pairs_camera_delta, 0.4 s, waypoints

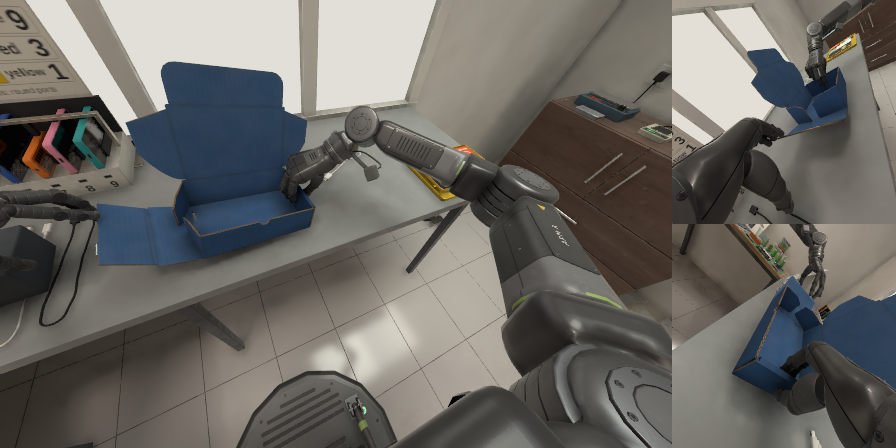R -95 -66 555, -35 54 77, -86 14 -49, 3, tips 13 37 124, 23 54 125, 7 56 124, -10 43 56, -22 42 51. L -431 28 350, 10 34 94, -50 83 -25, 92, tips -2 3 121, 21 -103 125, 2 -106 126, -10 -99 123, -28 -103 103. Base. Head -24 40. Camera 447, 9 -61 -79

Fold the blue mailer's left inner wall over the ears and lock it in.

R: position x=+1 y=+6 z=+8 rotation rx=-0.2 ry=+0.6 rz=-0.5 grip=-3 thumb thumb_x=+5 thumb_y=+25 thumb_z=-11 index index_x=-3 index_y=-13 index_z=-5 middle middle_x=-1 middle_y=-12 middle_z=-5 ring ring_x=+0 ring_y=-1 ring_z=+0 little little_x=+0 little_y=+0 little_z=+0 | L: position x=-23 y=+16 z=+23 rotation rx=+0.4 ry=+3.8 rz=+4.7 thumb thumb_x=-1 thumb_y=+0 thumb_z=+0 index index_x=+0 index_y=-2 index_z=-1 middle middle_x=+0 middle_y=+1 middle_z=+0 ring ring_x=+0 ring_y=+0 ring_z=+0 little little_x=+0 little_y=+0 little_z=+0 | base forward=+0 left=+0 turn_left=+0.0
